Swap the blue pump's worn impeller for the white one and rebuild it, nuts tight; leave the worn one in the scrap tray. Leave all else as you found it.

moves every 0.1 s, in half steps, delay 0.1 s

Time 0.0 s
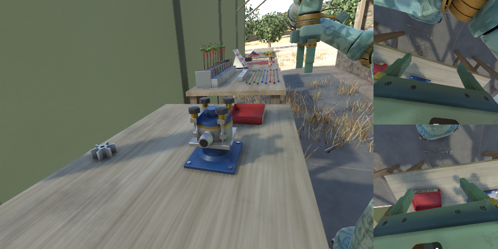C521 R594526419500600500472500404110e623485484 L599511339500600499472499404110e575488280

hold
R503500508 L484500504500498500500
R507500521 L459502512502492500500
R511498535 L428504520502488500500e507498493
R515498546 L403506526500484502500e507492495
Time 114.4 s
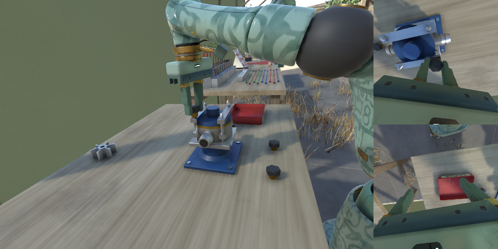C521 R594526465500600500472500404110e641493516 L500540371500600499436500424029e549504322

L502500500500422498500e497518505
L502500500500432498500
L502500500500476498512e495530509
L502500500502550500500e501498496
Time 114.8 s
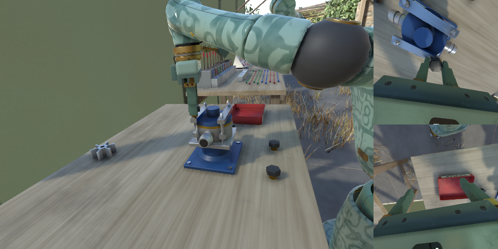C521 R594526465500600500472500404110e641493516 L500540371501600499494499400029e548509324

L502500500502602500500
L502496500502616500500
L500498500502616500500
L500498500502616500500
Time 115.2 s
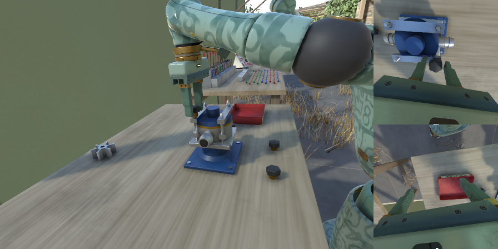C521 R594526465500600500472500404110e641493516 L500540371501600499439500421041e548506323

L502498500500616502500
L502498500500616502500
L502498498500618500500
L502498500502618500500
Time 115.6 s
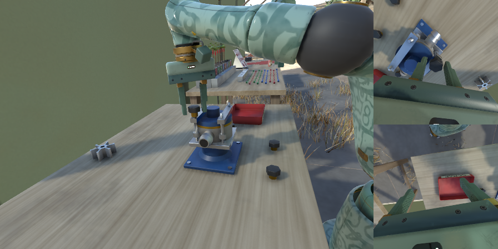C521 R594526465500600500472500404110e641493516 L500540371501600499400501498041e549503322

L500498500502616502500
L500498498500616502500
L502498500500618500500
L502498500500616500500
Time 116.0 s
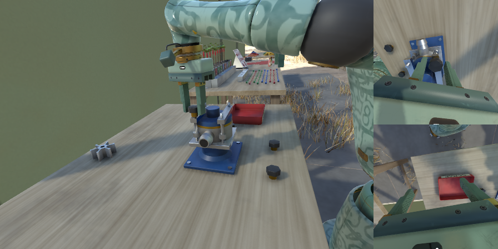C521 R594526465500600500472500404110e641493516 L500540371501600499436501577041e550500322

L502498500502616502500
L502498500502618500500
L500498498500618500500
L500498500500616502500
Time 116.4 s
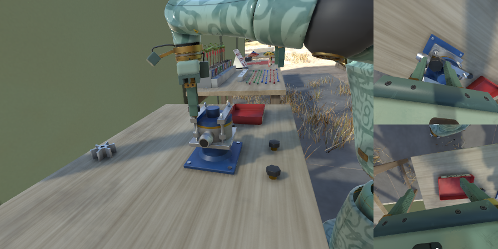C521 R594526465500600500472500404110e641493516 L500540371501600499520500598041e551497322

L502498500502616502500
L502498498502616500500
L500498500500616500500
L500498500500618500500
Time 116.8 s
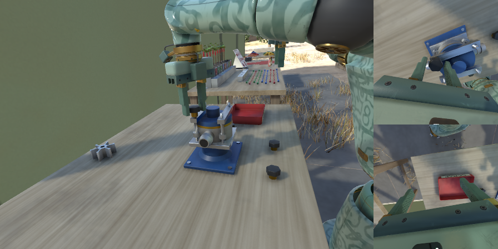C521 R594526465500600500472500404110e641493516 L500540371501600500589499546041e552495322

L502498500500618500500
L502498500502618500500
L502500500502616500500
L502498500500616502500
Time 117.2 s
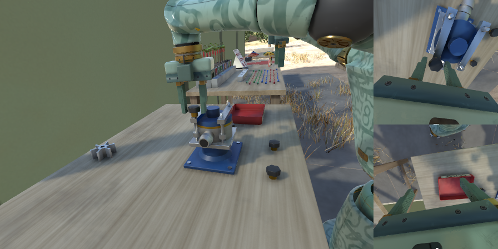C521 R594526465500600500472500404110e641493516 L500540371501600499591499459041e552493323

L502498500500590502500
L502498500500542500500
L500500500500510500500
hold
